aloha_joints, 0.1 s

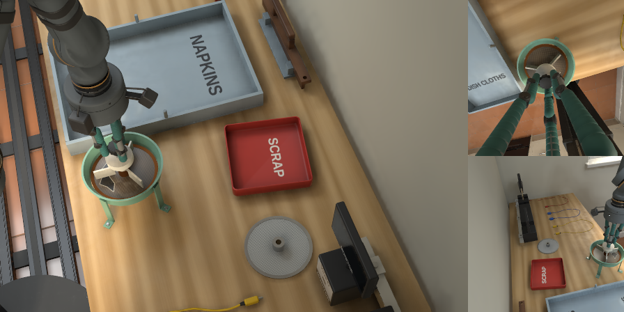R joints 36 -75 32 137 -3 12 -167, 389 73 169, 0 0 -100, 39 -92 0, 28. Torso joints 866. Camera 452 -657 1187, 12 53 -84, 96 -28 -4
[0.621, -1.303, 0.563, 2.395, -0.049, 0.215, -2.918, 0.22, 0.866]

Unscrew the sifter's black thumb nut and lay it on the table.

[0.620, -1.302, 0.563, 2.395, -0.048, 0.216, -2.932, 0.15, 0.866]
